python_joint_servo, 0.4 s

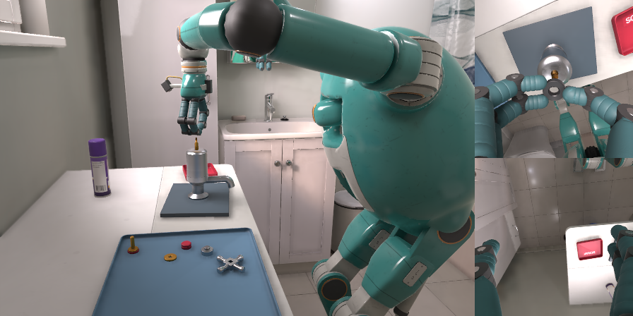R joints -59 105 124 124 -53 111 142, 275 -343 329, 0 0 -100, 0 100 0, 126, tips 0 -75 146, 12 74 147, -12 74 147. L joints 122 46 -79 95 -77 88 -36, 491 27 178, 0 -1 -100, -36 -93 1, 15, tips 0 18 129, 12 -15 131, -12 -13 130. Torso joints 400. Base. Camera 469 931 374, -8 -96 -28, -100 9 0
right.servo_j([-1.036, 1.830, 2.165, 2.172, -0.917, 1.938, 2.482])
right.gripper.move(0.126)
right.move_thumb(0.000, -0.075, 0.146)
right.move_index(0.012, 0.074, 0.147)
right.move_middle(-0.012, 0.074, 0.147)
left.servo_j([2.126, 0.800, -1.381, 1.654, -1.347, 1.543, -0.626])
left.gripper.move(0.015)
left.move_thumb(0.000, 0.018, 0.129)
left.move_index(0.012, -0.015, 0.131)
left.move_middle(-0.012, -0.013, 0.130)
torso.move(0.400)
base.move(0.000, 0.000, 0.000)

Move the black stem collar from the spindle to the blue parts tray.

left.servo_j([2.094, 0.926, -1.367, 1.667, -1.346, 1.568, -0.739])
left.gripper.move(0.000)
left.move_thumb(0.000, 0.014, 0.127)
left.move_index(0.012, -0.010, 0.129)
left.move_middle(-0.012, -0.009, 0.129)
